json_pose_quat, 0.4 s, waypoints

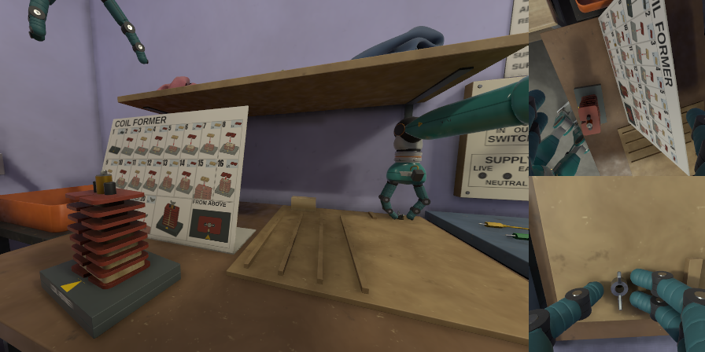R 652 -429 25, 0 2 -100, 36 93 2, 24, tips 0 -21 145, 12 21 147, -12 20 146. L 562 292 400, 14 -5 -99, 75 -64 14, 126, tips 0 75 145, 12 -74 147, -12 -74 147. Base. Head -3 6. Camera 183 -5 182, 99 -6 -10, -6 -100 0
{"right": {"position": [0.652, -0.429, 0.025], "rotation": [0.002, -0.181, -0.983, -0.011], "gripper": 0.024, "thumb": [0.000, -0.021, 0.145], "index": [0.012, 0.021, 0.147], "middle": [-0.012, 0.020, 0.146]}, "left": {"position": [0.562, 0.292, 0.400], "rotation": [0.053, 0.904, 0.420, 0.054], "gripper": 0.126, "thumb": [0.000, 0.075, 0.145], "index": [0.012, -0.074, 0.147], "middle": [-0.012, -0.074, 0.147]}, "base": [0.000, 0.000, 0.000], "head": [-0.060, 0.098]}

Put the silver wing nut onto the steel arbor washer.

{"right": {"position": [0.652, -0.429, 0.020], "gripper": 0.019, "thumb": [0.000, -0.018, 0.146], "index": [0.012, 0.016, 0.147], "middle": [-0.012, 0.017, 0.147]}, "left": {"position": [0.563, 0.292, 0.400]}, "head": [-0.061, 0.100]}
